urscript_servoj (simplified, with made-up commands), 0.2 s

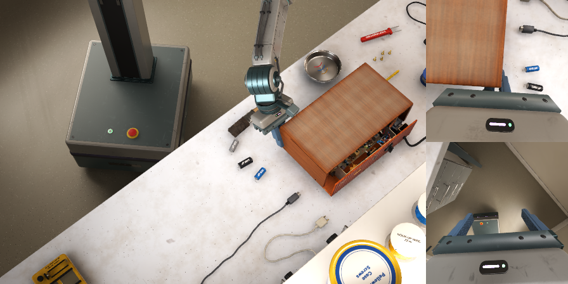R joints 46 0 66 0 -112 0, 724 -239 174, 0 0 -100, 0 -100 0, 110. L joints -6 48 96 26 -70 53, 494 605 49, 33 33 -89, 70 -71 0, 8. Torso joints 885. Camera 1223 530 1474, -44 -7 -89, -10 99 -3
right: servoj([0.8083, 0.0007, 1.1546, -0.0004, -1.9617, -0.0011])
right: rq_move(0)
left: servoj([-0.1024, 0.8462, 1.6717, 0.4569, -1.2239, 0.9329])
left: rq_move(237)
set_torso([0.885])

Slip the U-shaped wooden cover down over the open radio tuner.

right: servoj([0.8074, 0.0013, 1.1561, 0.0005, -1.9622, -0.0013])
left: servoj([-0.1029, 0.8139, 1.6625, 0.3918, -1.2168, 0.9276])
left: rq_move(255)
